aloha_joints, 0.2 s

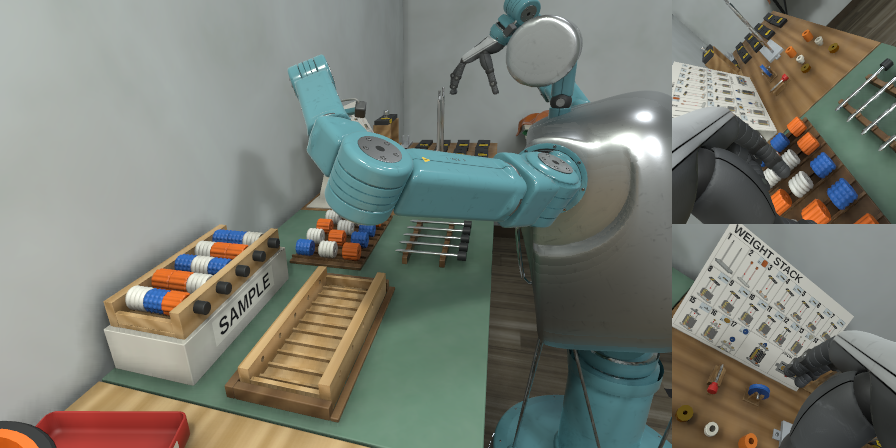R joints 138 60 -56 117 98 -115 57, 440 -282 316, 0 0 -100, 100 0 0, 96, tips 15 -12 123, 21 106 124, 4 106 125. L joints 136 64 -89 103 126 -78 -28, 507 238 205, 0 0 -100, -30 95 0, 28, tips 15 -17 124, 15 -77 126, 6 -43 75. Torso joints 108. Base. Camera -10 939 447, 58 -73 -37, -80 -60 -7
[2.367, 1.110, -1.553, 1.798, 2.192, -1.363, -0.492, 0.29, 0.015, -0.017, 0.124, 0.015, -0.077, 0.126, 0.006, -0.043, 0.075, 2.407, 1.055, -0.982, 2.040, 1.716, -2.010, 0.995, 1.00, 0.015, -0.012, 0.123, 0.021, 0.106, 0.124, 0.004, 0.106, 0.125, 0.108, 0.000, 0.000, 0.000]

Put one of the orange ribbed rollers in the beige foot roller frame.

[2.338, 1.126, -1.559, 1.825, 2.175, -1.336, -0.499, 0.29, 0.015, -0.018, 0.124, 0.015, -0.077, 0.126, 0.006, -0.043, 0.075, 2.406, 1.055, -0.983, 2.041, 1.716, -2.010, 0.996, 1.00, 0.015, -0.012, 0.123, 0.021, 0.106, 0.124, 0.004, 0.106, 0.125, 0.108, 0.000, 0.000, 0.000]
